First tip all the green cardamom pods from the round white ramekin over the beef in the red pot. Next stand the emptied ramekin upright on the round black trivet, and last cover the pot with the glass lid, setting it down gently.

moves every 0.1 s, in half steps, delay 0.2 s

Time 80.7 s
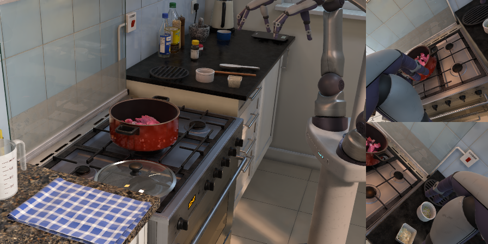C524 R581618778500600499401500514106t516488636i528615637m505616638r482616634 L607608708501600500599499486106t517512636i528385637m505384638r482384634

hold
R488506508497500500500
R468518520493502499500
R449532535487504499500
R434542545483504501500
R424550553480504501500
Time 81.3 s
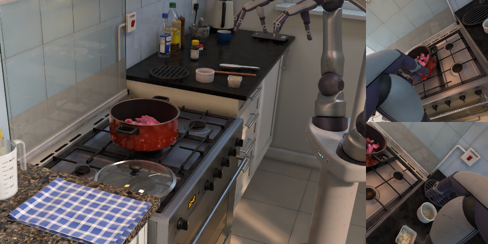C524 R576621781500600495401501515106t516488636i528615637m506616638r482616634 L607608708501600500599499486106t517512636i528385637m505384638r482384634

R422556556480504501500
R423558557480506504500
R423560557480506506500
R426564557481506509500
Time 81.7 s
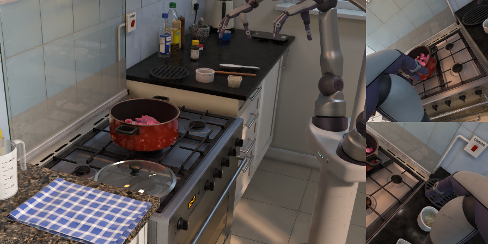C524 R560632792500598481402503518106t516488636i528615637m506616638r482616634 L607608708501600500599499486106t517512636i528385637m506384638r482384634

R427568558481508509500
R432570557481510509500
R437574551481510509500
R445578545481508509500
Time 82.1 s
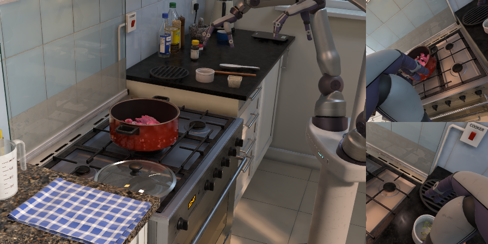C524 R543645803493594466402501522106t516488636i528615637m505616638r482616634 L607608708501600500599499486106t517512636i528385637m506384638r482384634

R460578534482508508500
R478568521485506505500
R495548506489504500500
R501528501494502500500
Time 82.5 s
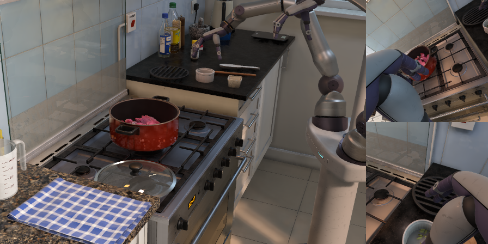C524 R532662812486587453404499528106t516488636i528615637m505616638r482616634 L607608708501600500599499486106t517512636i528385637m505384638r482384634

hold
R500502500
R500500500500500500500
hold
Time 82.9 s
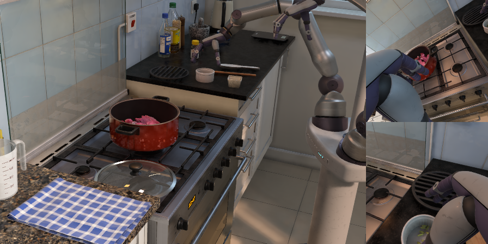C524 R532667812485585450404500529106t516488636i528615637m505616638r482616634 L607608708501600500599499486106t517512636i528385637m505384638r482384634

hold
R499512499
R497536497
R497552497
R500554497
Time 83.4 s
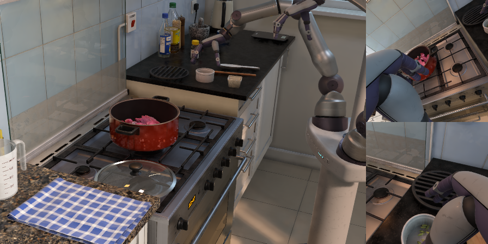C524 R532669812485585450404500529106t516488636i528615637m506616638r482616634 L607608708501600500599499486106t517512636i528385637m506384638r482384634

R500548497t500505501i500495501m500495500r500495500
R500538500
R501524501i499494500m500495500r500495500
Rt500506500i500496500m500495500r500495500
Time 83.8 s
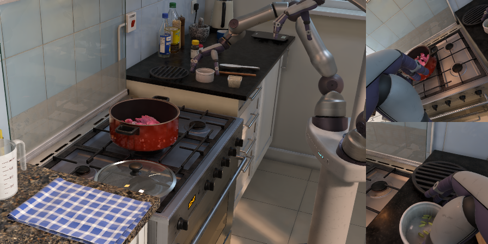C524 R531680811485585450404500529106t517491636i528612638m505613638r483613634 L607608708501600500599499486106t517512636i528385637m506384638r482384634

Ri500496500m500495500r500495500
Rt500505500i500495500m500495500r500495500
Rt500505500m500495500r500495500
Rt500505500i500496500m500495500r500495500
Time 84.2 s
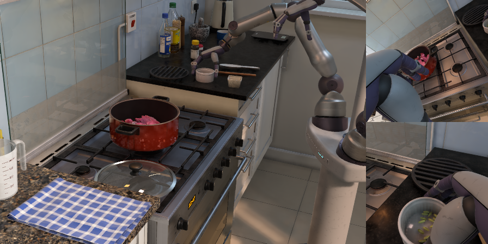C524 R532682811485585450404500529093t517497637i528606638m506607638r483607634 L607608708501600500599499486106t517512636i528385637m506384638r482384634

Rt500505500i500496500m500495500r500495500
Rt500499500i500499500m500495500r500495500
Rt500502500m500499500r500495500
Rt500513501i500495501m500498500
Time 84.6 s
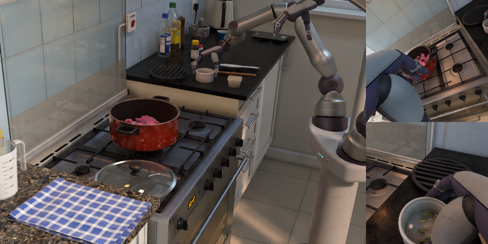C524 R532682811485585450404500529085t517501637i527602638m505602638r484601634 L607608708501600500599499486106t517512636i528385637m505384638r482384634

Rt501525500i499488501m500495500
Rt501530499i499485501m500492500
Ri499484500m500491499
Rm500490499
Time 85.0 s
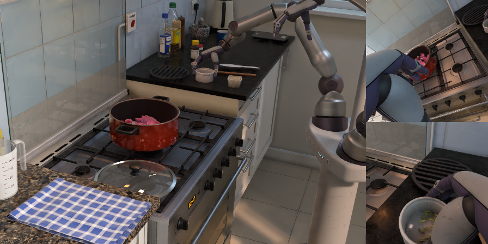C524 R532682811485585450404500529082t517503637i527601638m506602638r484597634 L607608708501600500599499486106t517512636i528385637m506384638r482384634

Ri499484500r500499500
R499486499
R497466497500498500500
R486454479500496500500
R468456452500494500500
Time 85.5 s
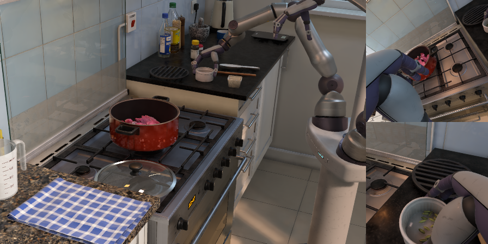C524 R531680811485585450404500528081t516503637i527600638m505601638r484597634 L607608708501600500599499486106t517512636i528385637m506384638r482384634

R453466430500494500500t503528498r500496500
R447474419500494500500
R445482412501494501500
R447486410500496503500
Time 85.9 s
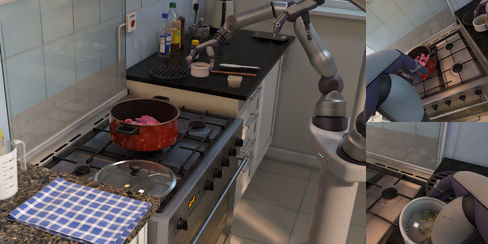C524 R524672800488586450403500524081t516503637i527600638m505601638r484596634 L607608708501600500599499486106t517512636i528385637m505384638r482384634

R449488410499496501500
R451490409500496500500
R452494407
R454494406499498501500
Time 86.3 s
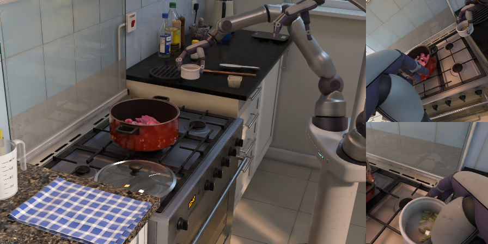C524 R513669780490586449402500520081t517503637i527600638m506601638r484596634 L607608708501600500599499486106t517512636i528385637m506384638r482384634

R458494407
R459496405
R461496404501500501500
R461496404504500504500
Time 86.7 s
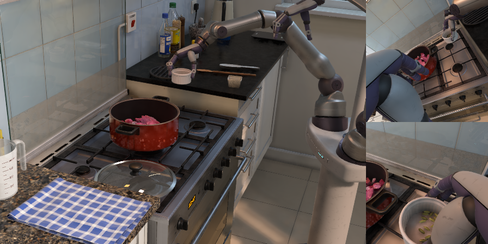C524 R503667759490586449402500519081t517503637i527600638m506601638r484596634 L607608708501600500599499486106t517512636i528385637m506384638r482384634

R459494403510500509500
R458494404516498515500
R461494407519496518500
R465494419521494519500
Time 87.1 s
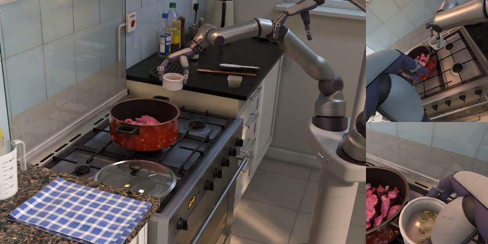C524 R494667738487588454402495519081t517503637i527600638m506601638r484596634 L607608708501600500599499486106t517512636i528385637m506384638r482384634

R470494438519496518500
R478496456516496515500
R489496476510498509500
R497496492
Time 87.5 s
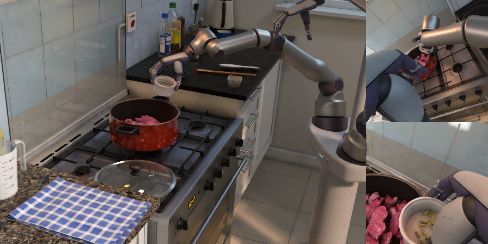C524 R487666722477592467403480514081t517503637i527600638m506601638r484596634 L607608708501600500599499486106t517512636i528385637m506384638r482384634

R499498499
hold
hold
hold
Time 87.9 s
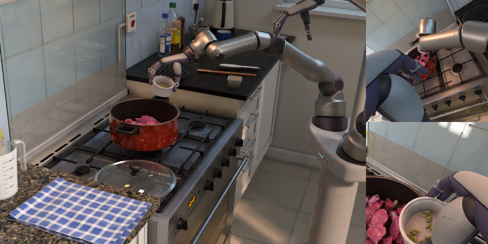C524 R486666720474592470403477513081t517503637i527600638m505601638r484596634 L607608708501600500599499486106t517512636i528385637m506384638r482384634

R494494489507498507500
R486490474515496514500
R481488461519494518500r500499500
R477488460524494522500
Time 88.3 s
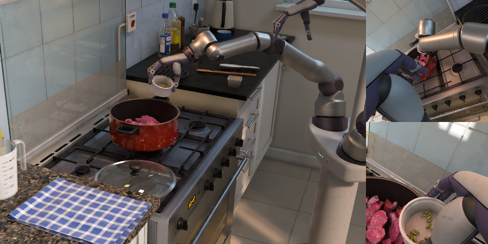C524 R485665719472592473404473511081t517503637i527600638m505601638r484596634 L607608708501600500599499486106t517512636i528385637m506384638r482384634

R474490463527494524500
R474492466525494526500
R477496463524492524500
R480500460524490524500
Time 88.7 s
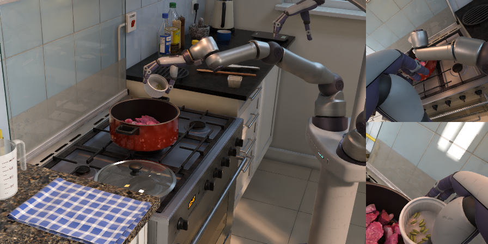C524 R479663711457590488410457500081t517503637i527600638m506601638r484596634 L607608708501600500599499486106t517512636i528385637m505384638r482384634

R481500461525490526500
R485498470525490523500
R486500474528490520500
R488502478531490520500
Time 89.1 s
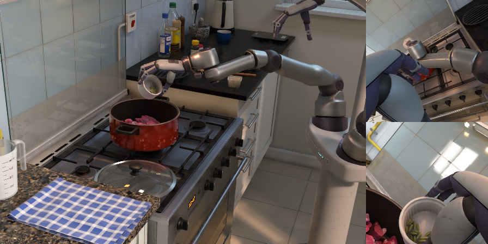C524 R474662704442581501420443485081t517503637i527600638m506601638r484596634 L607608708501600500599499486106t517512636i528385637m505384638r482384634

R494508480530492517500
R498510485529494516500
R498508485532494516500t500528498i499485500r500498500
R498504487533494514500
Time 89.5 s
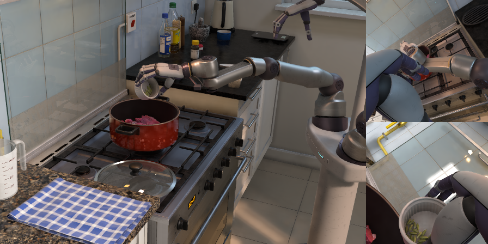C524 R472662700431571515429438466081t517503637i527600638m505601638r484596634 L607608708501600500599499486106t517512636i528385637m506384638r482384634

R501504487533494514500
R505504488533496514500
R505508488533496511500
R508510488534498510500
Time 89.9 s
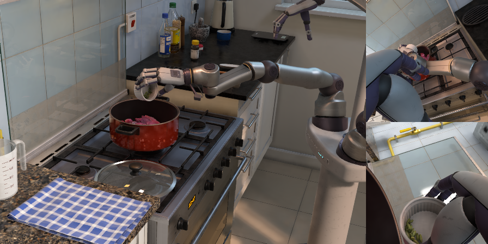C524 R472663697423557528438441448081t517503637i527600638m506601638r484596634 L607608708501600500599499486106t517512636i528385637m506384638r482384634

R508512488534498510500
R509506487533498511500
R509504490535498513500
R511506491535498513500
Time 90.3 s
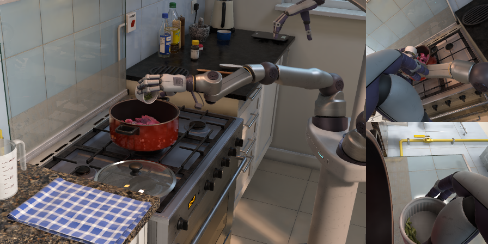C524 R473665695418541540443452433081t517503637i527600638m506601638r484596634 L607608708501600500599499486106t517512636i528385637m506384638r482384634

R510502493533500514500
R511500491533500514500
R512500490533500514500
R512498492532502516500
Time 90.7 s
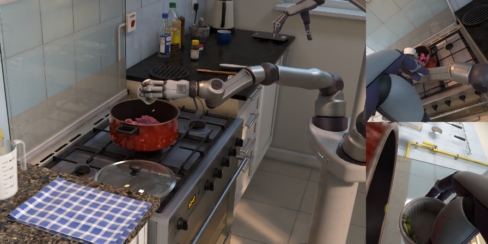C524 R475665693415521548448465422081t517503637i527600638m505601638r484596634 L607608708501600500599499486106t517512636i528385637m506384638r482384634

R513496495532504516500
R513492498529504516500
R513490501526504516500
R511488502523506516500
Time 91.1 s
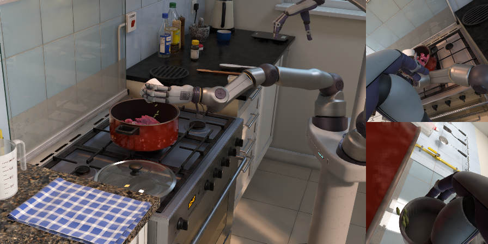C524 R478663692415499552449479416081t517503637i527600638m505601638r484596634 L607608708501600500599499486106t517512636i528385637m506384638r482384634

R509490502516506512500
R506494503510504509500
R503496503506502505500
hold
